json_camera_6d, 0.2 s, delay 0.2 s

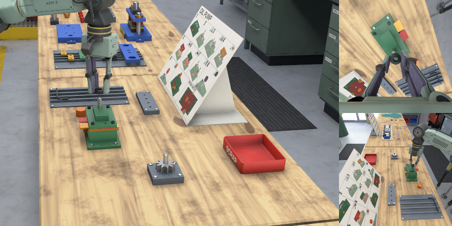R -192 -74 1476, -4 92 40, -95 -16 28, 26. Base. Camera 668, 4 -92 -40
{"arm": {"position": [-0.192, -0.074, 1.476], "rotation": [-0.322, 0.363, -0.874, -0.946, -0.165, 0.280], "gripper": 0.026}, "base": [0.000, 0.000, 0.000]}

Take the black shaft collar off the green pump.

{"arm": {"position": [-0.199, -0.056, 1.583], "rotation": [-0.133, 0.391, -0.911, -0.990, -0.089, 0.106], "gripper": 0.000}, "base": [0.000, 0.000, 0.000]}
